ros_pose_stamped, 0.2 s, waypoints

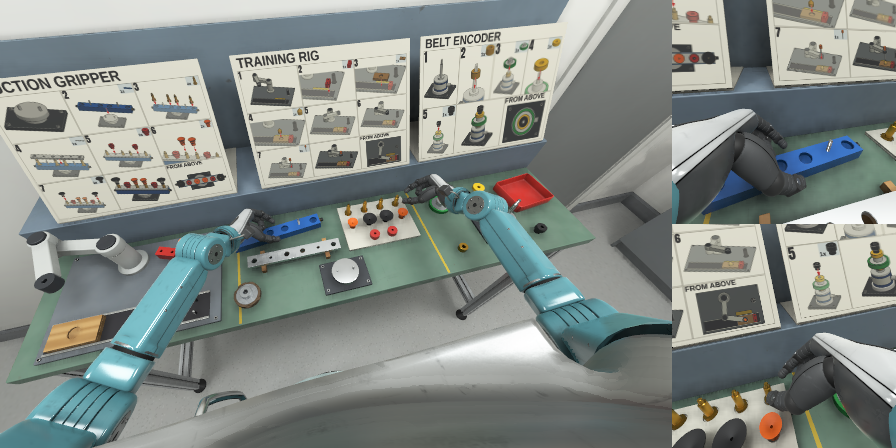R 541 -344 58, 38 64 -67, 86 -51 0, 14, tips 15 27 124, 15 67 126, 6 44 74. L 534 51 33, 7 -65 -75, -99 -11 0, 31, tips 15 -15 125, 15 -79 126, 6 -43 74. Base. Head -14 54. Camera 106 -18 615, 56 -14 -81, -25 -97 0
right_pose: {position: {x: 0.5407, y: -0.3438, z: 0.0580}, orientation: {x: -0.793, y: -0.452, z: -0.355, w: 0.201}}
right_gripper: {position: 0.0135}
right_thumb: {thumb_x: 0.0151, thumb_y: 0.0266, thumb_z: 0.1245}
right_index: {index_x: 0.0154, index_y: 0.0666, index_z: 0.1255}
right_middle: {middle_x: 0.0063, middle_y: 0.0437, middle_z: 0.0742}
left_pose: {position: {x: 0.5344, y: 0.0510, z: 0.0326}, orientation: {x: 0.699, y: -0.623, z: 0.261, w: 0.235}}
left_gripper: {position: 0.0309}
left_thumb: {thumb_x: 0.0153, thumb_y: -0.0152, thumb_z: 0.1247}
left_index: {index_x: 0.0154, index_y: -0.0788, index_z: 0.1256}
left_middle: {middle_x: 0.0059, middle_y: -0.0434, middle_z: 0.0742}
base: {forward: 0.0000, left: 0.0000, turn_left: 0.000}
head: {pan: -0.250, tilt: 0.950}

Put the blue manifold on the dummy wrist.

right_pose: {position: {x: 0.5409, y: -0.3435, z: 0.0583}, orientation: {x: -0.793, y: -0.452, z: -0.355, w: 0.201}}
right_gripper: {position: 0.0139}
right_thumb: {thumb_x: 0.0149, thumb_y: 0.0264, thumb_z: 0.1249}
right_index: {index_x: 0.0152, index_y: 0.0670, index_z: 0.1256}
right_middle: {middle_x: 0.0063, middle_y: 0.0437, middle_z: 0.0736}
left_pose: {position: {x: 0.5347, y: 0.0467, z: 0.0207}, orientation: {x: 0.699, y: -0.623, z: 0.261, w: 0.235}}
left_gripper: {position: 0.0311}
left_thumb: {thumb_x: 0.0153, thumb_y: -0.0151, thumb_z: 0.1247}
left_index: {index_x: 0.0154, index_y: -0.0790, index_z: 0.1256}
left_middle: {middle_x: 0.0058, middle_y: -0.0441, middle_z: 0.0743}
base: {forward: -0.0002, left: 0.0002, turn_left: 0.000}
